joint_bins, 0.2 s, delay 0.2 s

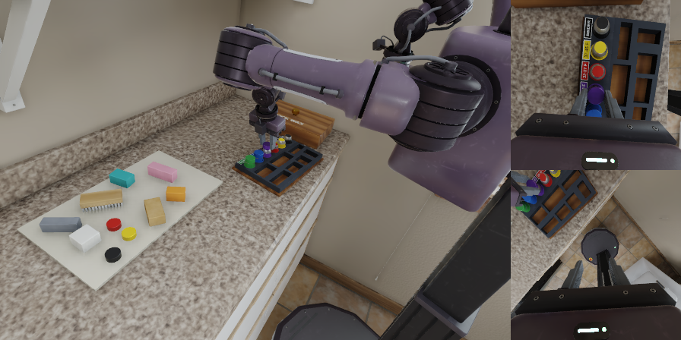R joints 151 31 -110 143 -54 41 -131, 267 -80 291, 0 0 -100, -39 -92 0, 48. L joints 90 24 -108 84 -56 7 73, 535 26 72, 6 -29 -96, -98 -19 0, 31. Torso joints 867. Base. Camera -37 670 577, 56 -59 -59, -65 -75 13

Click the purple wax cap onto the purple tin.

128 128 128 128 128 128 128 111 126 127 127 127 129 127 127 0 128 128 128 128
